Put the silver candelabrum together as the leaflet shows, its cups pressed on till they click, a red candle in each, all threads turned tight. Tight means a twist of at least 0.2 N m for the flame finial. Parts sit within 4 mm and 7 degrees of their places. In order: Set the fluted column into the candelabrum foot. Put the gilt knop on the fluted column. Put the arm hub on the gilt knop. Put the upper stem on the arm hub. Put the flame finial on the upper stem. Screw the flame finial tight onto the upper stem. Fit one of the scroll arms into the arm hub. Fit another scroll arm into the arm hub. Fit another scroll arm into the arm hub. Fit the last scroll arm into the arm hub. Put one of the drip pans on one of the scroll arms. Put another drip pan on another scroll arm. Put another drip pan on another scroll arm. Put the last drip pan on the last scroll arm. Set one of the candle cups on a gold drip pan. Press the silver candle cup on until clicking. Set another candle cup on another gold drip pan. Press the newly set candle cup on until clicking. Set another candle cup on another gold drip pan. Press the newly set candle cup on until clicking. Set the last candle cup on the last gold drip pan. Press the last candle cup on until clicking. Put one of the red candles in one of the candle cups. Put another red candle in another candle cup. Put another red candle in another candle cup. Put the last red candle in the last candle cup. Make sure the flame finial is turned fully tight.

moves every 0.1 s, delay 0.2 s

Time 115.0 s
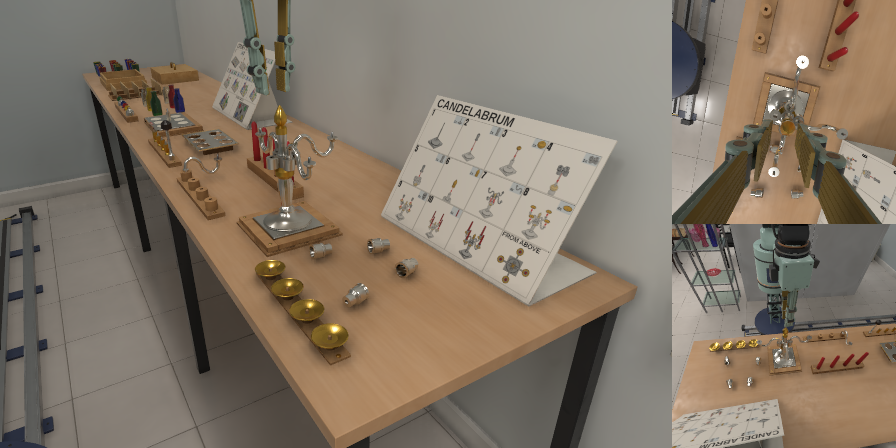C527 R468544499500600500579500562033e394378454

R461523542502477502500
R460524542502475502500
R461525542502473501500
R461526542502472502500
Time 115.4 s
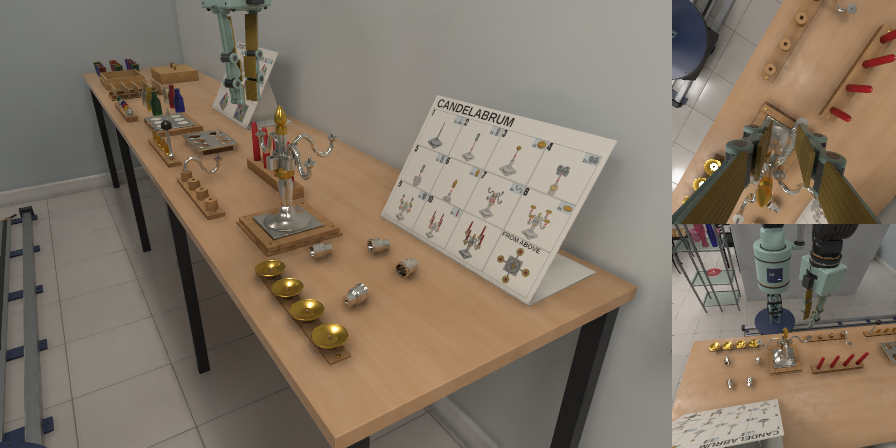C527 R450554518499600499554501584033e389381468

R461526541502472502500
R462528540502473502500
R462528540502474502500
R462529540501474502500
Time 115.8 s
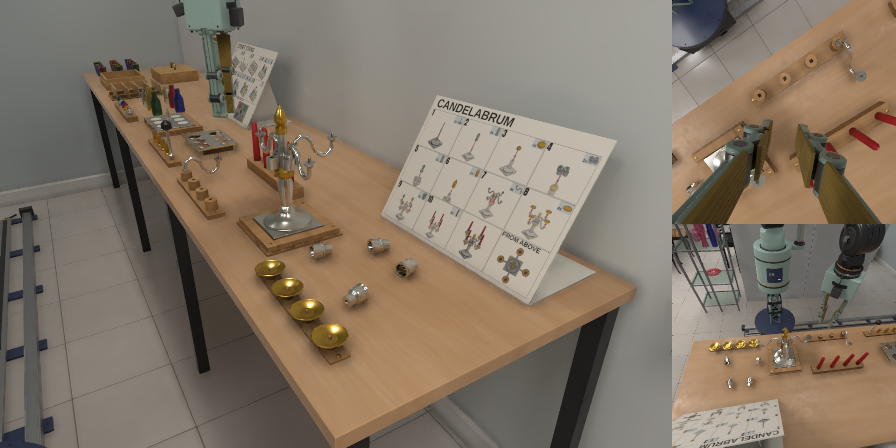C527 R434565537498600499514501599033e385387483

R462530540501475502500
R463531540502477501500
R464533538502480501500
R466535535502483502500
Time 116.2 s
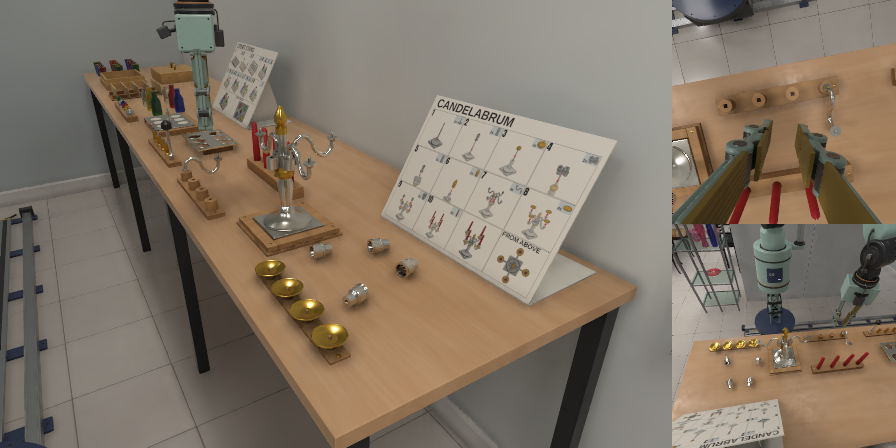C527 R420576552497600497480502598033e379396500

R470535531502486502500
R479531521502491501500
R488523512502495500500
R496513505
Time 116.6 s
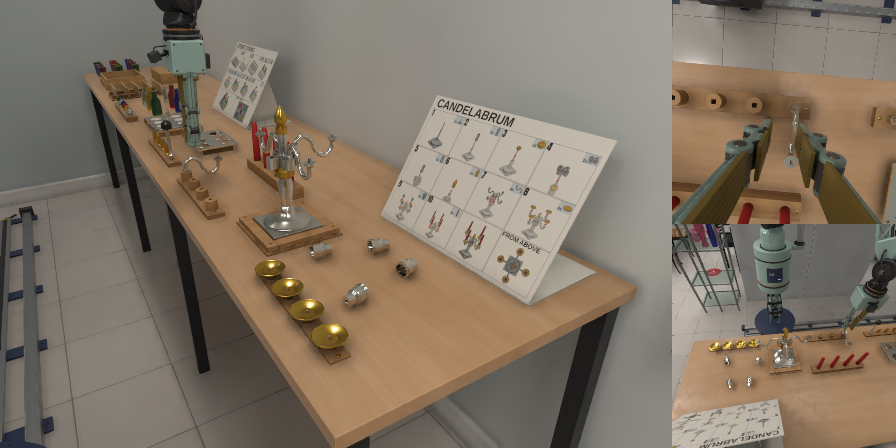C527 R404593569496600496453502588033e374408515

hold
hold
hold
R499512500
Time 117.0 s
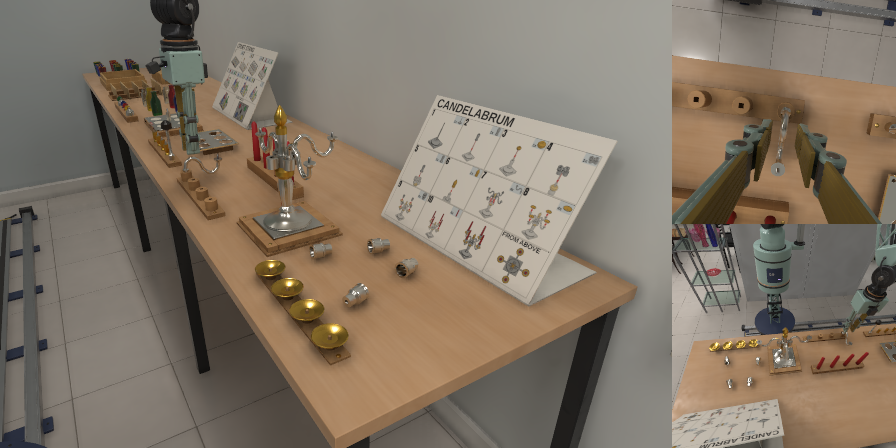C527 R402597571496600497450501587033e373413520

R499522499
R499523499
R500516499
R500507500501500500500
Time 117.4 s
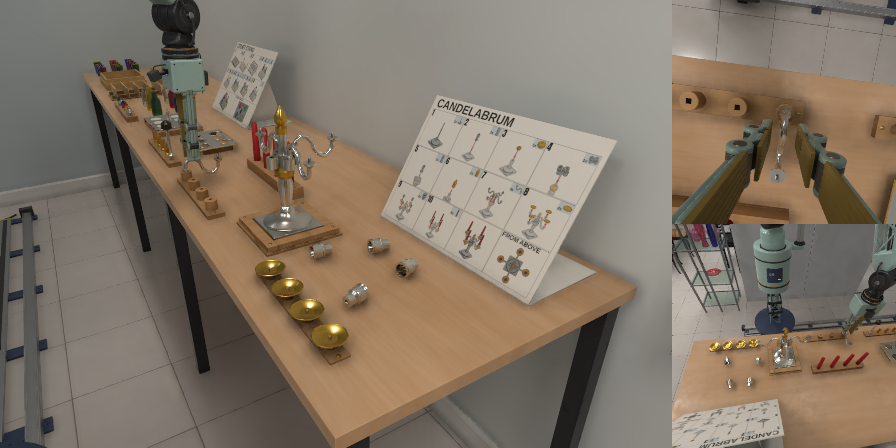C527 R402602571496600497451501587033e374416521

R500503500
hold
R500500500500500500466
hold
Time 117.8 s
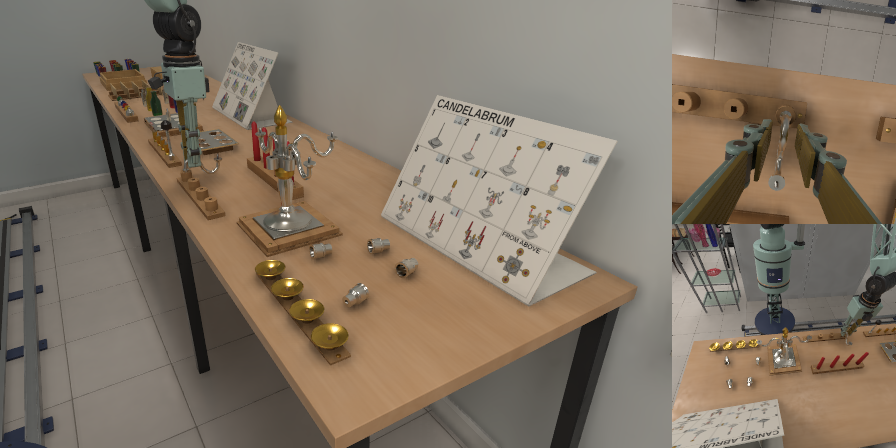C527 R402606571496600498451500587033e375419523

hold
hold
hold
hold
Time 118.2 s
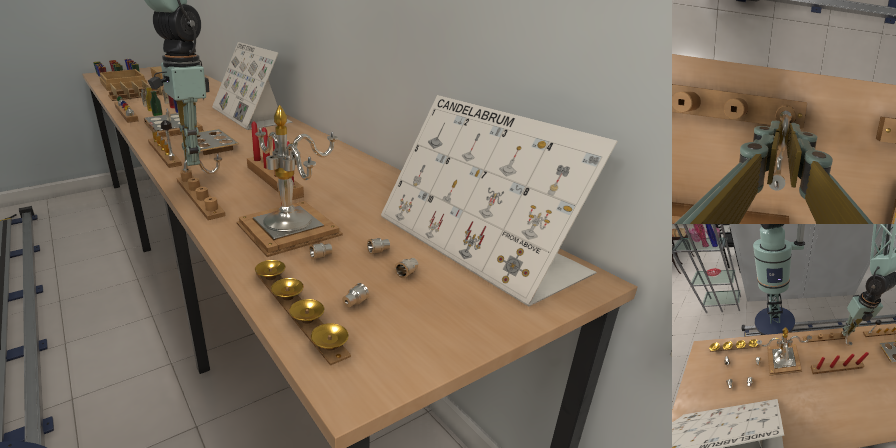C527 R402606571496600498451500587010e375419523

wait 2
R500489500
R500476499
R501468498500502500500
R503467495500506500500
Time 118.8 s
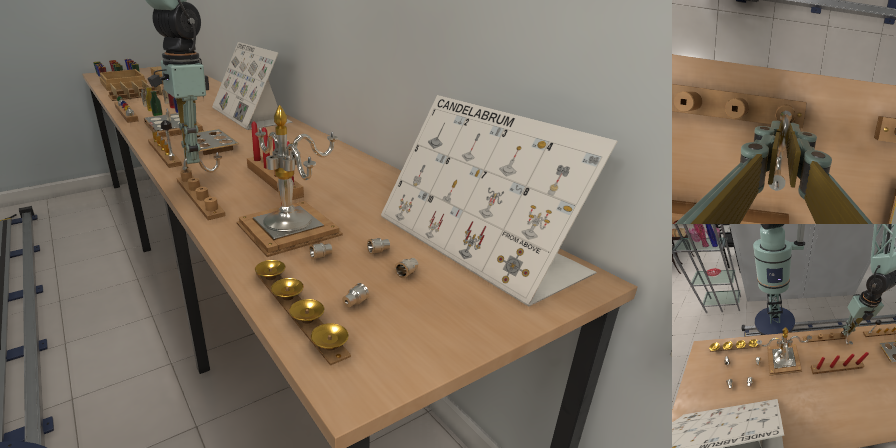C527 R402603571496600498451500587009e375418522

R512466483499515500500
R520464470499525501500
R524469464500532501500
R524476463499535500500
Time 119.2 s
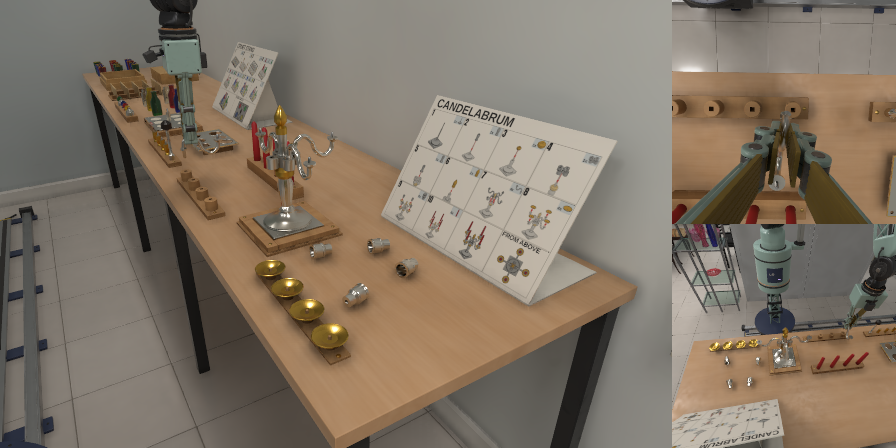C527 R405588565497600499466500594009e373406514

R522481466498536500500
R521484468498537500500
R520485469498537499500
R520487471498536499500
